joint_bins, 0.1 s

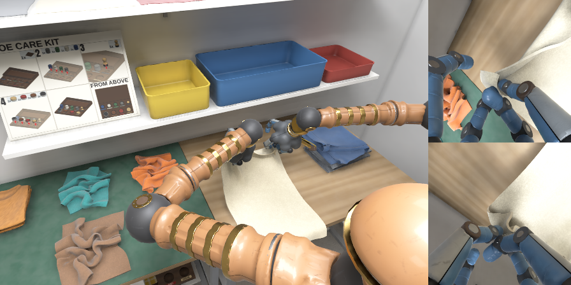R joints 33 77 -97 105 43 -77 -12, 785 -56 154, 54 3 -84, 0 100 4, 1, tips 0 -5 175, -21 0 142, 0 16 178, -72 0 179. L joints 45 72 -94 109 42 -76 148, 786 145 156, 54 -4 -84, -15 -99 -6, 0, tips 0 11 181, 72 0 179, 6 -9 176, 21 0 143. Torso joints 357. Base. Camera 19 506 920, 72 -27 -64, -35 -94 1

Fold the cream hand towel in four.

128 128 129 129 129 127 128 0 128 128 128 128 128 128 128 128 128 128 128 128 128 128 129 128 129 127 128 0 128 128 128 128 128 128 128 128 128 128 128 128 125 128 128 128
